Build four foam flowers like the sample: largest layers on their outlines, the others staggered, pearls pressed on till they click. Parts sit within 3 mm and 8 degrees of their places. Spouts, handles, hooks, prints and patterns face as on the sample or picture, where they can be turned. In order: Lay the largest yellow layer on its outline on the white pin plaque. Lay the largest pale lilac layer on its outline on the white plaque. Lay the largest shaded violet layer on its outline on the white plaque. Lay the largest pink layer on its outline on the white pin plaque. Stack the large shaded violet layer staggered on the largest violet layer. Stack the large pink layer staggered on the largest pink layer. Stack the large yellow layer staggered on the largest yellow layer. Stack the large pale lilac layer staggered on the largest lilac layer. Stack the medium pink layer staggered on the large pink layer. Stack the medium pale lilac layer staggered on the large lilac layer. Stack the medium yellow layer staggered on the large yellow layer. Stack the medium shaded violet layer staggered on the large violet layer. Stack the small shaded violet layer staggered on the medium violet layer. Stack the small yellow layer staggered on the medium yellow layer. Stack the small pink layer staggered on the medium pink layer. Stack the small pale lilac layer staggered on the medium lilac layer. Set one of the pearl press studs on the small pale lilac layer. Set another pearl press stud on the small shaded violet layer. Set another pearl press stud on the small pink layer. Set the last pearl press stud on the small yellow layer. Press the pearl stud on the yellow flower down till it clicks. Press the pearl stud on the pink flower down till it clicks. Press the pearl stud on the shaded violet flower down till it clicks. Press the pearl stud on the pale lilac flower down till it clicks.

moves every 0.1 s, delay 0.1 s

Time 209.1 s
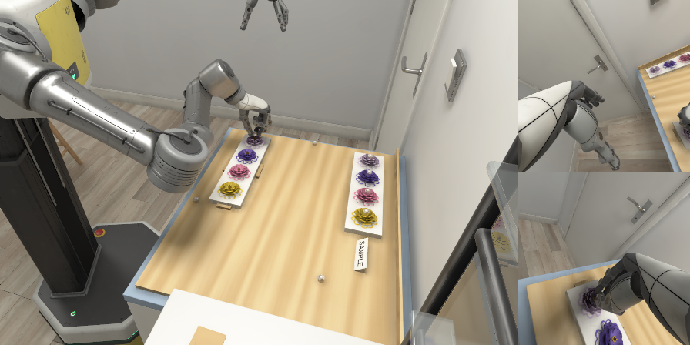C540 R496660491501600500594499534007t516538635i526560636m507563635r489544566e457615394 L502594537500600500400500491104t509510633i525388635m506387635r489387631e428569606

hold
R498501500
R498503500
R498504500
R499504499t500503499i500498499
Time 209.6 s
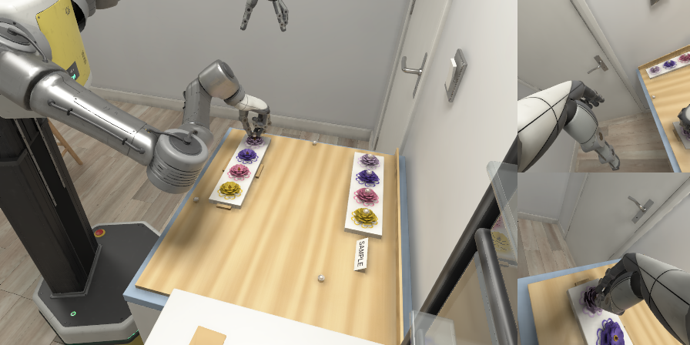C540 R495661491501600500594499534007t516538635i526560636m507563635r489544566e457615394 L502594537500600500400500491104t509510633i525388635m506387635r489387631e428569606

R499503499t500501500i500499500m500499500
Rt500499500i500501500m500501500
hold
Rt500499500m500501500
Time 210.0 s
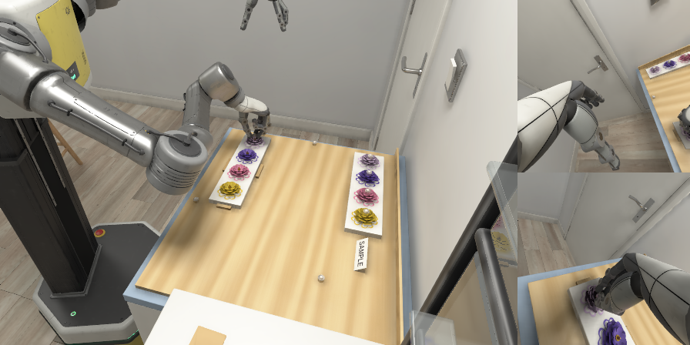C540 R495662491501600500594499535009t516537635i526561636m507564635r489544566e456616394 L502594537500600500400500491104t509510633i525388635m506387635r489387631e428569606

Rt500499500i500501500m500502500
Rt500497500i500504500m500503500
Rm500503500
Rt500499500i500504500m500501500r500500501
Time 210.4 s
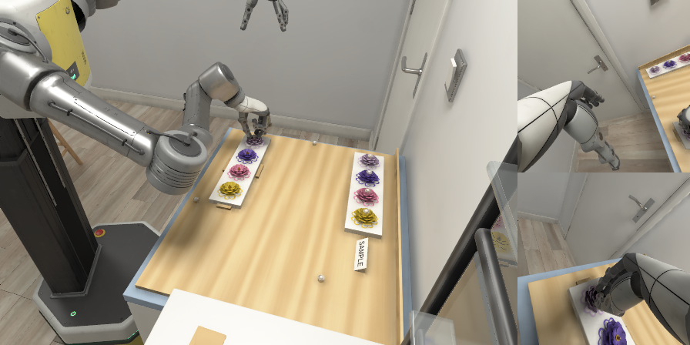C540 R495662491501600500594499535014t516535635i526564636m507566635r489544566e456616394 L502594537500600500400500491104t509510633i525388635m506387635r489387631e428569606

Rr500499503
Rm500499500r500499504
Ri499500500
R500499500r500500502
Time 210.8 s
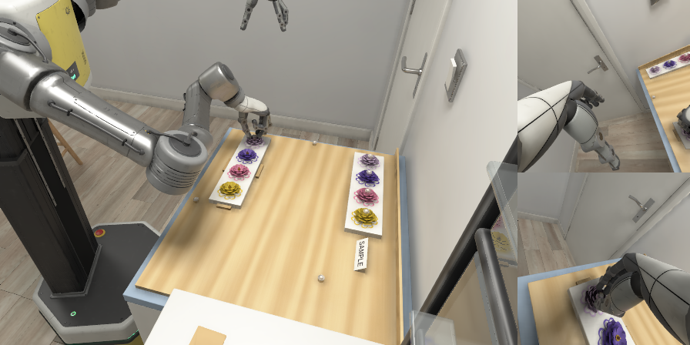C540 R495662491501600500594499535016t516534635i526567636m507566635r489543570e456616394 L502594537500600500400500491104t509510633i525388635m506387635r489387631e428569606

hold
hold
hold
R504493500
R512487500
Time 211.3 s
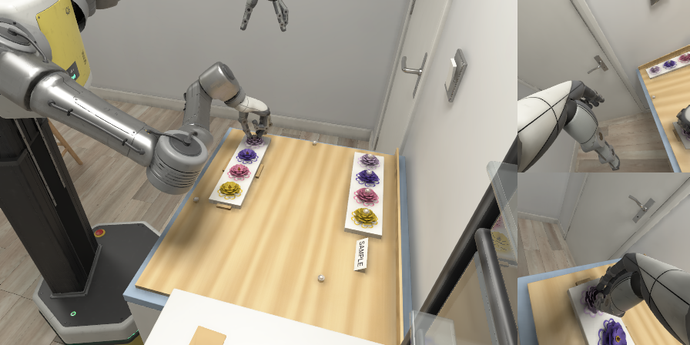C540 R496662491501600500594500535016t516534635i525567636m507566635r489543571e456616394 L502594537500600500400500491104t509510633i525388635m506387635r489387631e428569606

R525488501e508485506
R536493502m500501500e509485509
R542496503t499496500i500504500m500505500e508488513
R545498503t499493500i500507500m500507500e508490515
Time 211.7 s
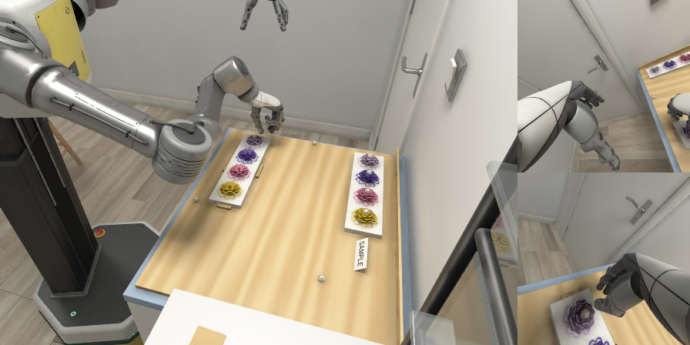C540 R507658492500600500594500535016t516534635i525567636m507567635r489543571e459611396 L502594537500600500400500491104t509510633i525388635m506387635r489387631e428568606

R548499503
R551499503
R549500503
R545502502
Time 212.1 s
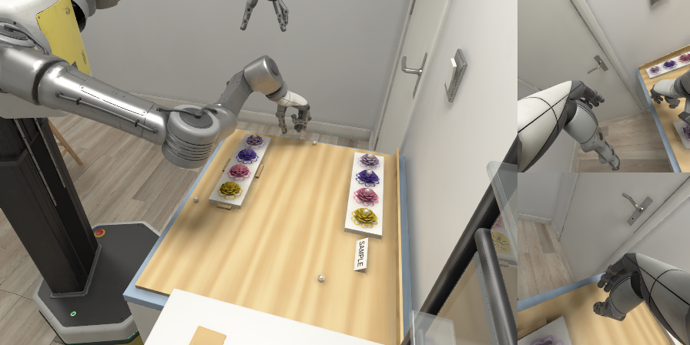C540 R528658494500600499594500535029t515528635i525573636m507573635r489543571e462607404 L502594537500600500400500491104t509510633i525388635m506387635r489387631e428569606

R540508501
R535513501e503498529
R523517501
R511516500
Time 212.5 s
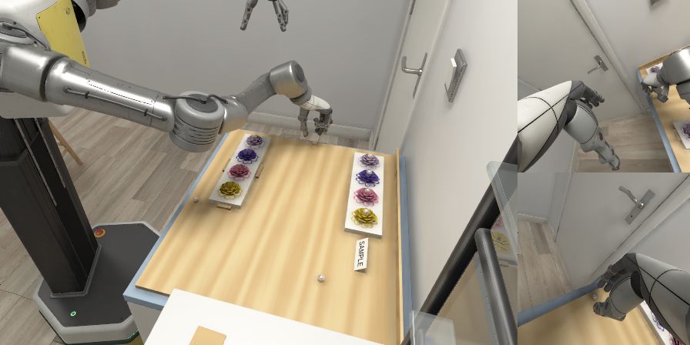C540 R544662495500600500594501535030t515528635i525574636m507573635r489544571e464605414 L502594537500600500400500491104t509510633i525388635m506387635r489387631e428568606

R502512499
hold
hold
hold
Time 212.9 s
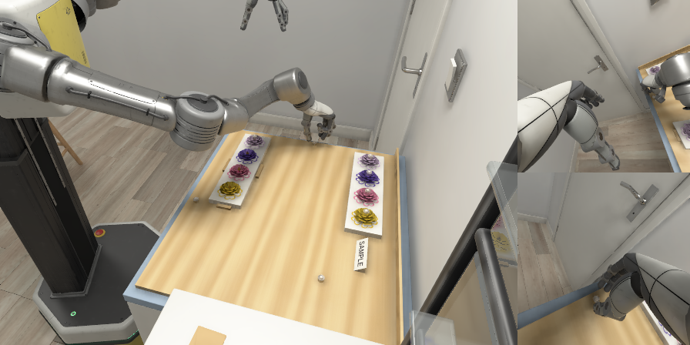C540 R545666495500600500594500535030t515528635i525574636m507573635r489544571e464606418 L502594537500600500400500491104t509510633i525388635m506387635r489387631e428568607

R498502499
R498506499
R498509499
R499508499t501504500i500497500m500498500
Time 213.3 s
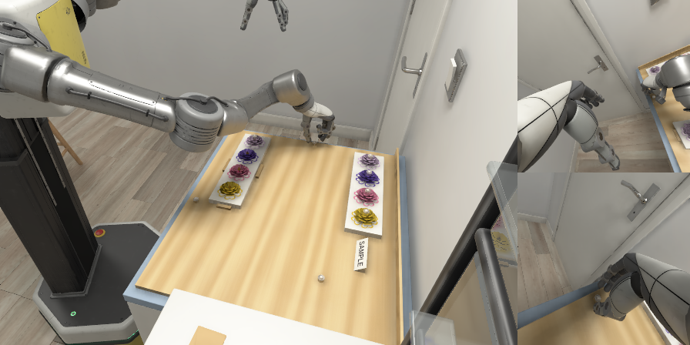C540 R545668495501600500594500534030t515528635i525574636m507573635r489544571e463607418 L502594537500600500400500491104t509510633i525388635m506387635r489387631e428568607

R499506499t501507500i500493500m500495500
R499503499t501507500m500495500
R498501499t501506500i500493500m500495500
R498500499t501505500i500493500m500495500
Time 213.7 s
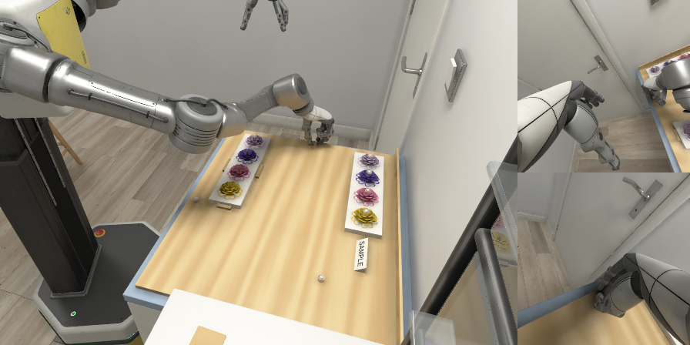C540 R545671495501600500594499534017t516534635i525567636m507568635r489544571e463609419 L502594537500600500400500491104t509510633i525388635m506387635r489387631e428568607

R499500499t501505500i500493500m500495500
Rt501505500i500493499m500495500
Rt500501499i500498499m500494500
Rt501504499i500497499m500499499
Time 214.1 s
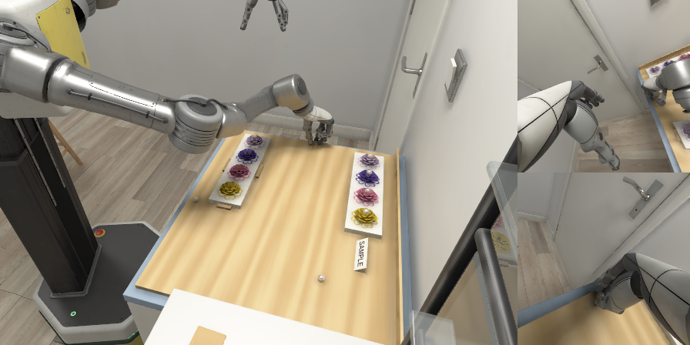C540 R545671495501600500594499535008t516538635i526560636m507563636r489544571e463609419 L502594537500600500400500491104t509510633i525388635m506387635r489387631e428568607

Rt501506498i499496499m499499499r500500498
Rr500500497
R498498499i499497499r500500497
R498490499m500498499r500501498
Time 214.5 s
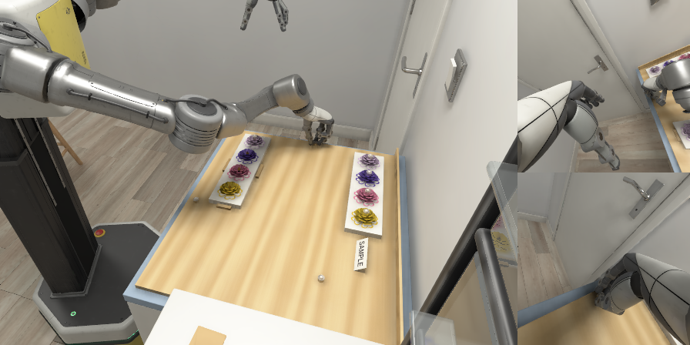C540 R545671495501600500594499535007t517538635i526560636m506563636r489544568e463609419 L502594537500600500400500491104t509510633i525388635m506387635r489387631e428568607

R496480498
R488473494
R477472489e502489473
R467478485
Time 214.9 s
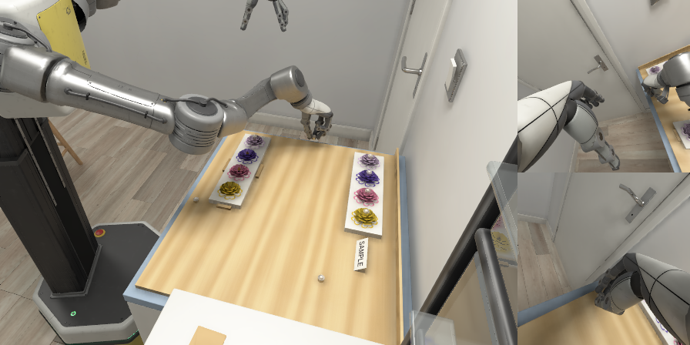C540 R542663494501600500594499534007t517538635i526560636m507563635r489544567e464607415 L502595537500600500400500491104t509510633i525388635m506387635r489387631e428568607

R461486482
R456494481
R453497480
R450500479e488507465
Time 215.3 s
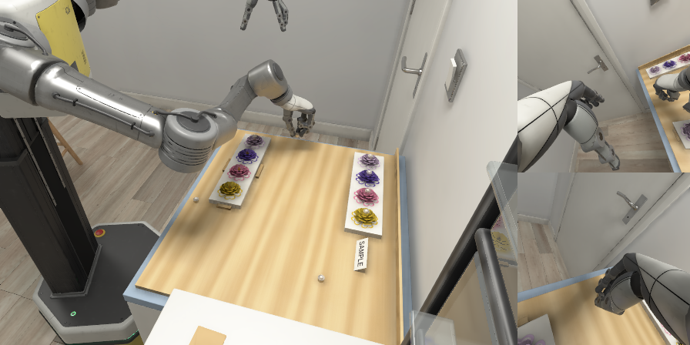C540 R524658486502600500594498534007t517538635i526560636m507563635r489544567e460608396 L502594537500600500400500491104t509510633i525388635m506387635r489387631e428568607

R448501477e487506465
R449500478e486506468
R451500479e486506472
R456500481
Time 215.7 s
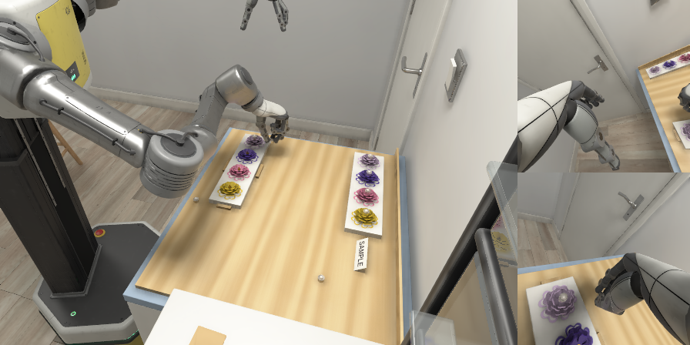C540 R504658478502600500594498534007t517538635i526560636m507563635r489544567e454610382 L502594537500600500400500491104t509510633i525388635m506387635r489387631e428568607

R460502483
R470503488
R479504492
R489503496
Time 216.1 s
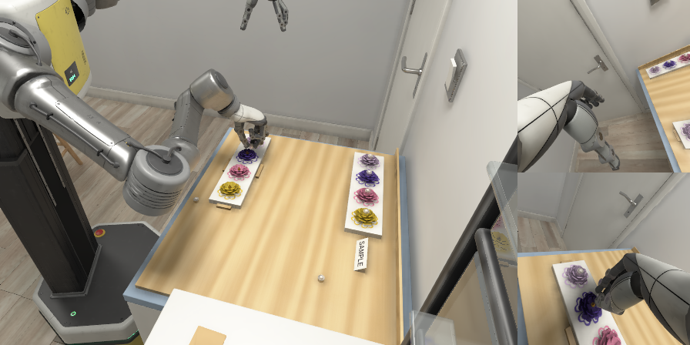C540 R491659472501600500594499534007t517538635i526560636m507563635r489544567e450613375 L502594537500600500400500491104t509510633i525388635m506387635r489387631e428568606

R495501498500500501500t500505499r500500499
Rt500505499
Rt500505499
R499500500t500505499
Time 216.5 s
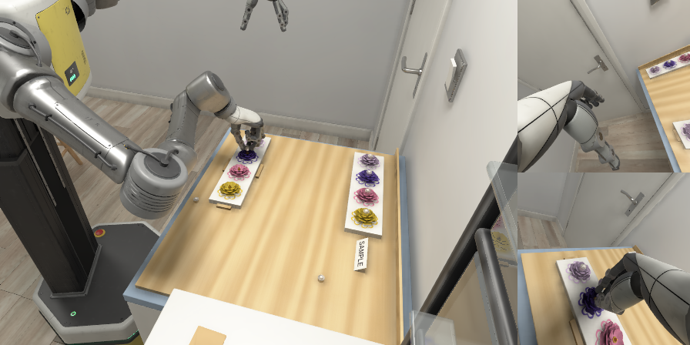C540 R490660472500600500594499534007t516538635i526560636m507563635r489544566e449613375 L502594537500600500400500491104t509510633i525388635m506387635r489387631e428568606

R498501500t500505499
R498503500t499505498
R498504499t499505498
R498504499t500504499m500499499
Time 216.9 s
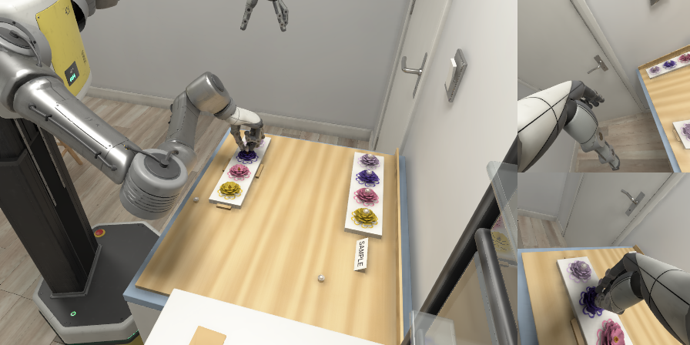C540 R490661472500600500594500534007t516538635i526560636m507563635r489544566e449614375 L502594537500600500400500491104t509510633i525388635m506387635r489387631e428568606

R499503499t500501500i500499500m500499500
Rt500500501i500501500m500501500
R499500500t500499500
Ri500501500m500502500
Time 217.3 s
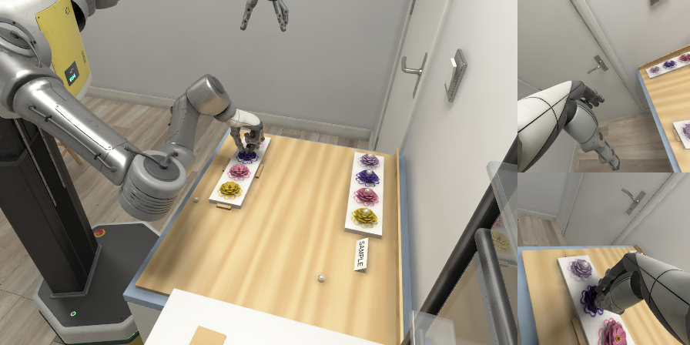C540 R490662472500600500594500534009t516537635i526561636m507563635r489544566e449615375 L502594537500600500400500491104t509510633i525388635m506387635r489387631e428568606

Rt500499500i500502500
Rt500497500i500504500m500504500
Rt499496500i500505500m500505500
hold
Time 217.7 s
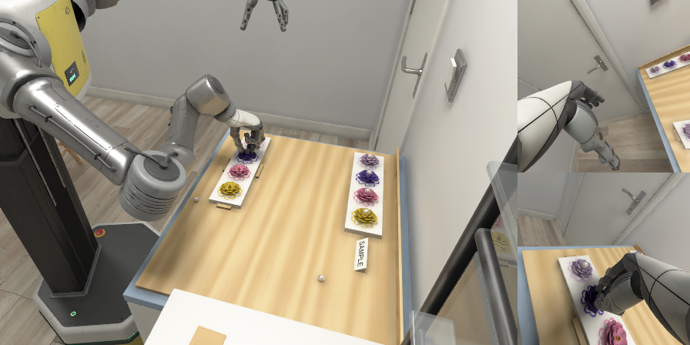C540 R490662472500600500594500534016t516534635i526564636m507567635r489544566e449615375 L502594537500600500400500491104t509510633i525388635m506387635r489387631e428568606

Rt500500499i500503499m500501500r500499502
R498496497500499500500i500501499m500498500r500499504
R494489493500498500500
R488486485500495500500t500501500m500498500
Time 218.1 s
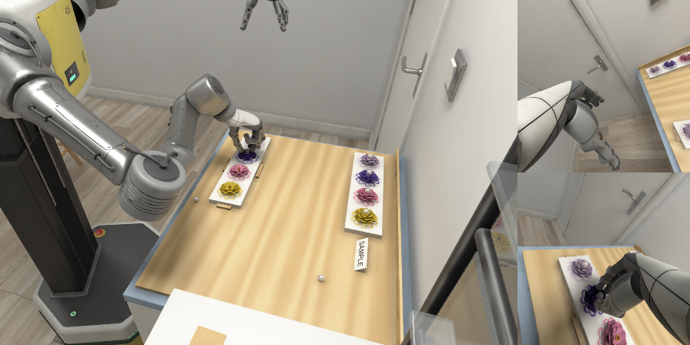C540 R489660471500600500593500536017t516534634i526567635m507567635r489543570e448614374 L502594537500600500400500491104t509510633i525388635m506387635r489387631e428568606

R480490473500491500500r500500501e486484467
R473496463500487500500t499496500i500504500m500504500r500500501e476481455
R467499456500484500500t499493500i500507500m500507500e467478448
R465500454500483500500e462474448
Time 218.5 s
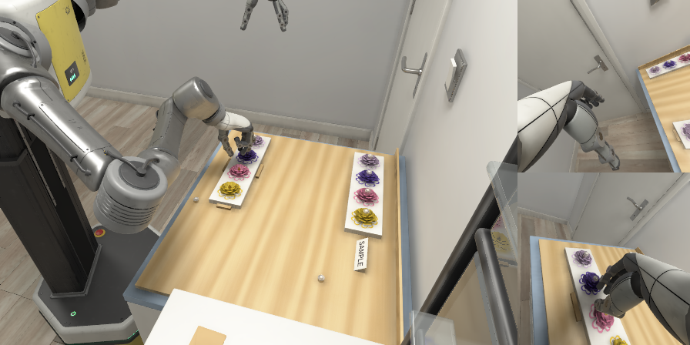C540 R479658458501600500586499551023t515531634i526570635m507570635r489543571e439607357 L502594537500600500400500491104t509510633i525388635m506387635r489387631e428568607

R464500453500483501500
R465499453500483501500
R466500454500483501500
R468503458500483501500
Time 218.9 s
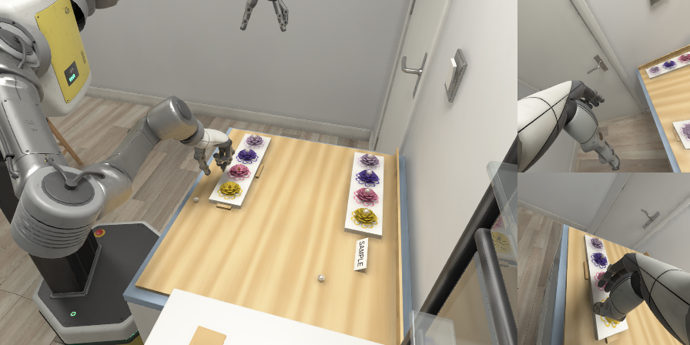C540 R465658439501600500572499570029t515528634i526574635m507573635r489543571e421593337 L502594537500600500400500491104t509510633i525388635m506387635r489387631e428568607

R473510464500485501500
R480517474500488501500
R489521486500491500500
R496517494500494500500
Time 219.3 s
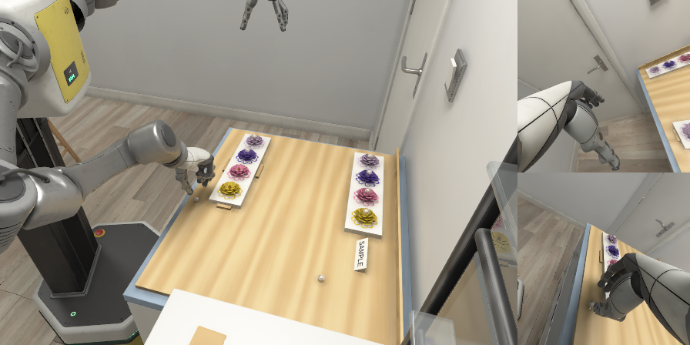C540 R457664427501600500558499581029t515528634i526574635m507573635r489543571e409585330 L502594537500600500400500491104t509510633i525388635m506387635r489387631e428569606

R498509499
hold
hold
hold
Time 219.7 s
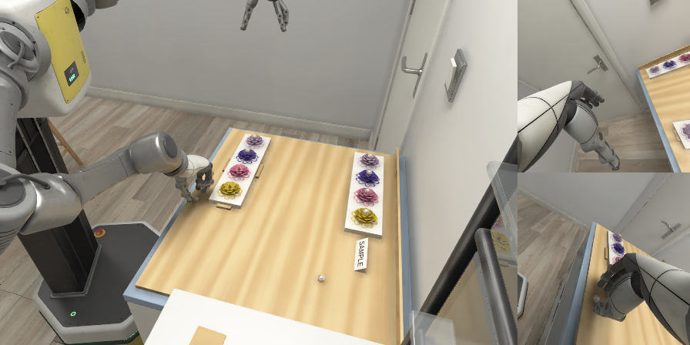C540 R457666427500600500556499583029t515528634i526574635m507573635r489543571e409586330 L502594537500600500400500491104t509510633i525388635m506387635r489387631e428569606

hold
hold
R500500501500499500500
hold
R499499501500500500500
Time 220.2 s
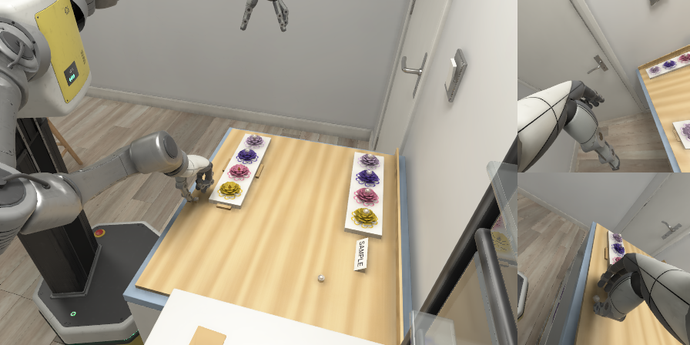C540 R457666427500600500555499583029t515528634i526574635m507573635r489543571e410586330 L502594537500600500400500491104t509510633i525388635m506387635r489387631e428568606

hold
hold
R499503501
R499507501
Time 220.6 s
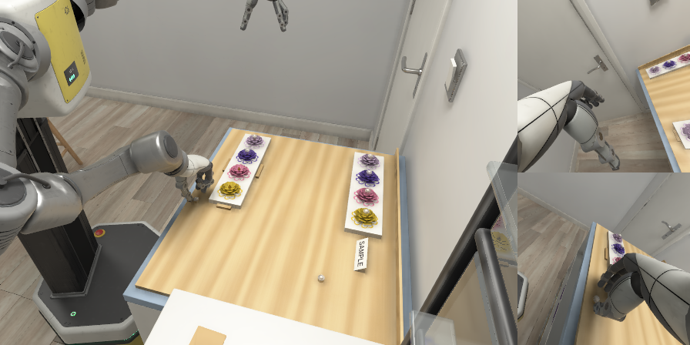C540 R457666427500600500556499583029t515528634i526574635m507573635r489543571e410586330 L502594537500600500400500491104t509510633i525388635m506387635r489387631e428568606

R499509500
R498508500t500503500i500499500m500498500
R498506500t501506500i500496500m500495500
R499504501t501506500
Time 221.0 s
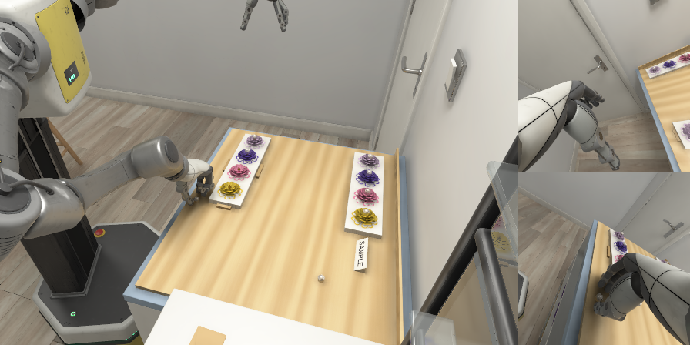C540 R457670427500600500556500583027t515529634i526573635m507572635r489543571e409589330 L502594537500600500400500491104t509510633i525388635m506387635r489387631e428568606

Rt501505500i500496500m500495500
R499501501t501504500i500496500m500495500
R499500500t501504500i500496500m500495500
Rt501504500i500496500m500495500
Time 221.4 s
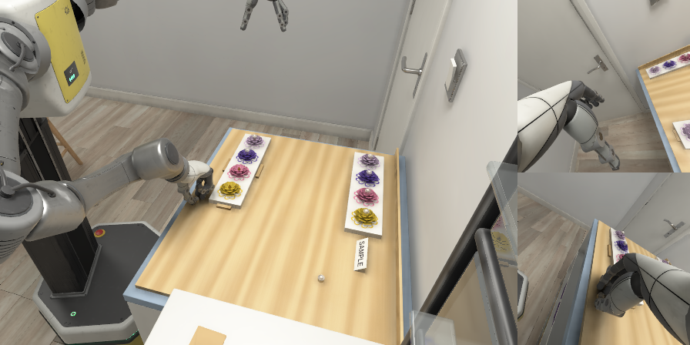C540 R457671427500600500556499583014t516536634i526567635m507565635r489543571e410590331 L502594537500600500400500491104t509510633i525388635m506387635r489387631e428568606

Rt501504500i500496500m500495500
Rt500499500i500496500m500499500
Ri500496500
Ri500496500
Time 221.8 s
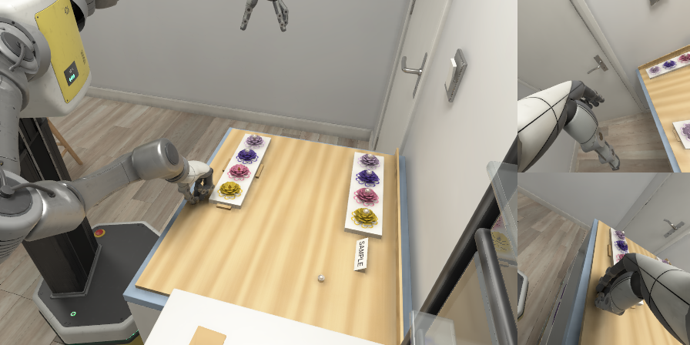C540 R457671427500600500556499583009t516537635i526562635m507563636r489543571e409590331 L502594537500600500400500491104t509510633i525388635m506387635r489387631e428568606

R499498501i500495500
R499490501500501500500t500501500i500495500
R502480503500503500500t500504499i499499499m500498499
R509473509500509500500t501506498r500500498
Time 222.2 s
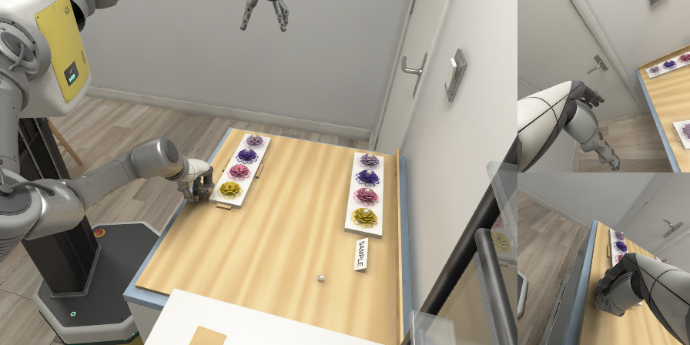C540 R457667428500600500557499582008t516536635i526558636m507562635r489543571e410588330 L502594536500600500400500491104t509510633i525388635m506387635r489387631e428568606

R517472517500515500500i499500499m500497499r500500497
R525479525500519500500t500505499r500500497e529517517
R530487529500519500500i500497499r500501498
R533494531500519500500r500501498
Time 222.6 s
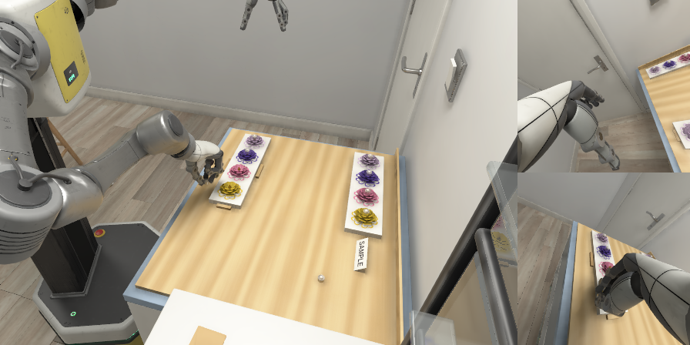C540 R465659435500600501573500569007t516538634i525560635m507562635r489544568e416591334 L502594537500600500400500491104t509510633i525388635m506387635r489387631e428568606

R533497531499520499500
R532499531499520499500
R529500529500518499500
R523502523500514499500
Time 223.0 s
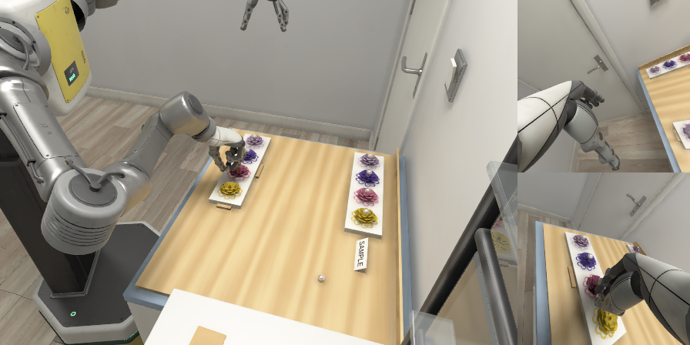C540 R479659447500600500589500546007t516538634i526559635m507562635r489544566e431603347 L502594537500600500400500491104t509510633i525388635m506387635r489387631e428568606

R515504515500510499500
R507502507500506499500
hold
hold
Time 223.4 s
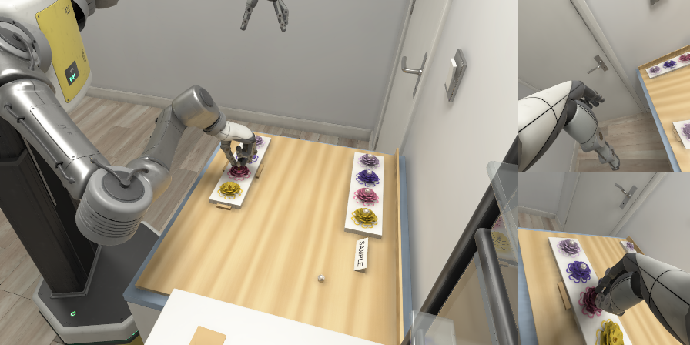C540 R485660453500600501594500534007t516538634i526559635m507562635r489544566e438610357 L502594537500600500400500491104t509510633i525388635m506387635r489387631e428568606

R499500500
hold
R499501500
R499502500
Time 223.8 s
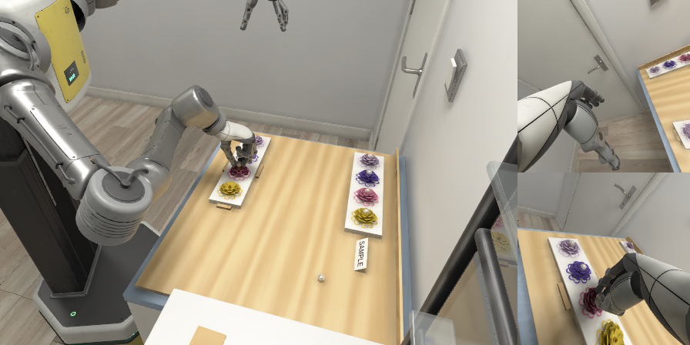C540 R485660453500600501594499534007t516538634i526559635m507562635r489544566e438610357 L502594537500600500400500491104t509510633i525388635m506387635r489387631e428568606

R499503500
R499504500t500503499i499499500m500498499
R499503500t500501500i500499500m500499500
R499502500t500499500i500500499m500501500
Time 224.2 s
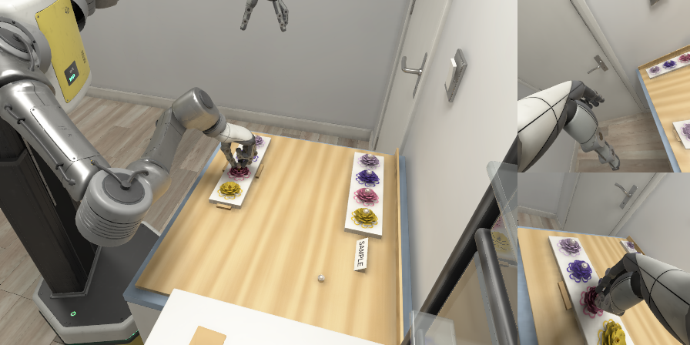C540 R485661453500600501594499534007t516538634i526560635m507562635r489544566e437611357 L502594537500600500400500491104t509510633i525388635m506387635r489387631e428568607

Ri500501500
Rt500499500m500501500
Ri500502500m500501500
Rt500497500i500503500m500503500
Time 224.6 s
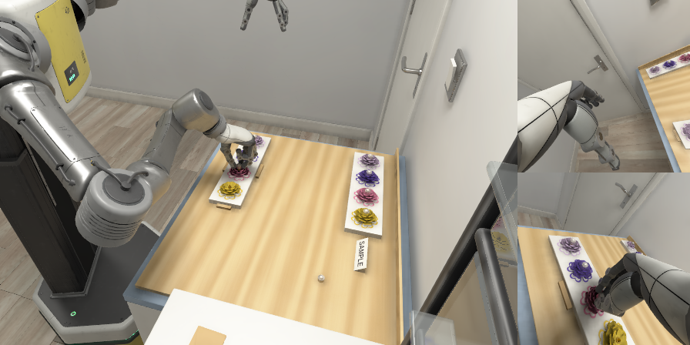C540 R485662453500600501594499534010t516536635i526561635m507563636r489544566e437611357 L502594537500600500400500491104t509510633i525388635m506387635r489387631e428568606

hold
Rt500499500i500503500r500500501
R500498499t500501500i500503500r500499503
R502492495r500499504e503490497
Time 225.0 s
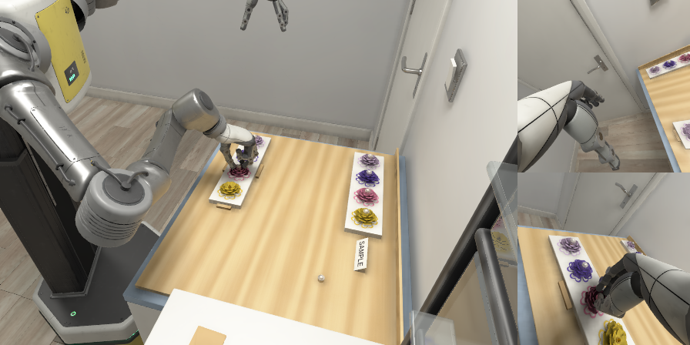C540 R485662453500600501594499534015t516534635i526564635m507566636r489544567e437611357 L502594537500600500400500491104t509510633i525388635m506387635r489387631e428568606

R506487488
R512489476r500500502
R517494466t500499500i500501500m500501500
R521497461t499495500i500505501m500505500
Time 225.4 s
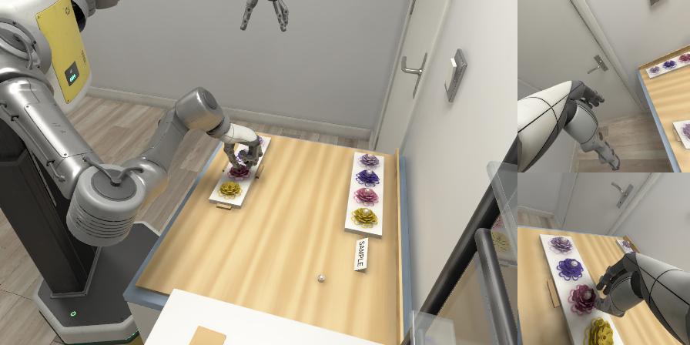C540 R489658446500600500594500535015t516535635i526566635m507566636r489543571e436606353 L502594537500600500400500491104t509510633i525388635m506387635r489387631e428569606

R522498459t499493500i500507501m500507500
R524499455i500506500e485476480
R526499452
R527499450
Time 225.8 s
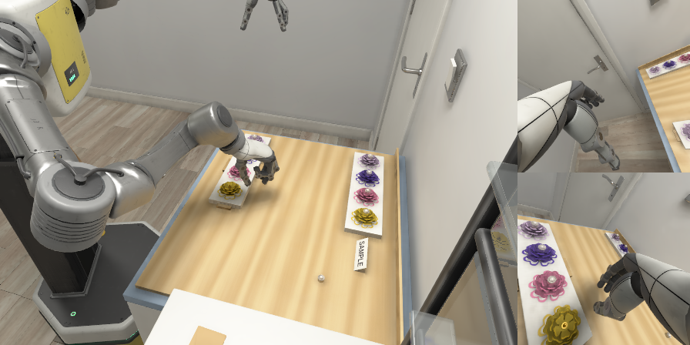C540 R500658426500600501594500535029t515528634i526573636m507573636r489544571e428595342 L502594537500600500400500491104t509510633i525388635m506387635r489387631e428568606

R527499450
R527499450
R527498451
R527498451
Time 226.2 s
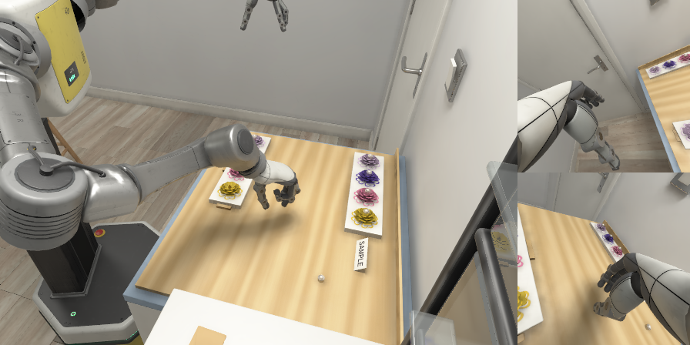C540 R512658405500600501594500535029t515528634i526574635m507573636r489544571e423587338 L502594537500600500400500491104t509510633i525388635m506387635r489387631e428568606

R527499450
R526499451
R526499451
R524499455e510491505
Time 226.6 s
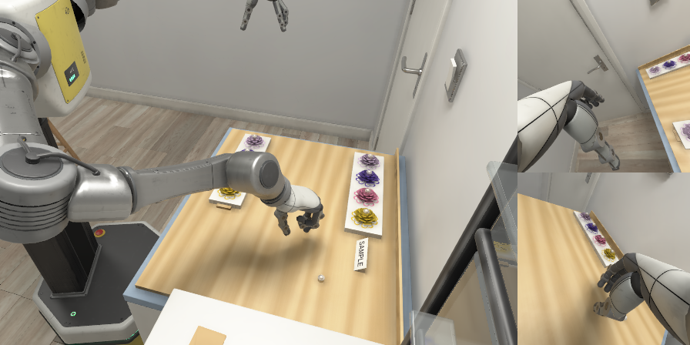C540 R522658387500600501594500535029t515528634i526574635m507573636r489544571e423583337 L502594536500600500400500491104t509510633i525388635m506387635r489387631e428568606

R522502460
R520507464
R517513469
R511516479
